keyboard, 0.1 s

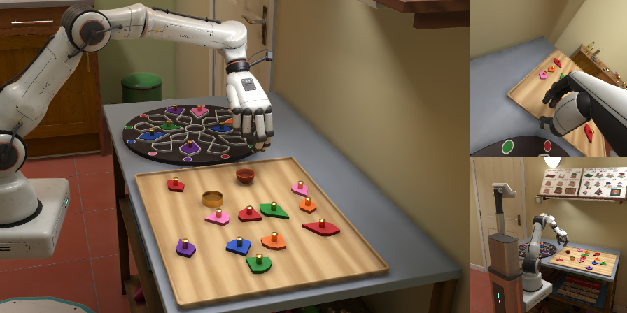R 71 712 1578, 0 100 1, 39 1 -92, 33, tips 22 40 176, 34 94 178, 9 94 177, -14 57 94, -31 55 85. Base. Camera 789, 1 43 90, 100 -2 0

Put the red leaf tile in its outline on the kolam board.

> d11 f1 s25
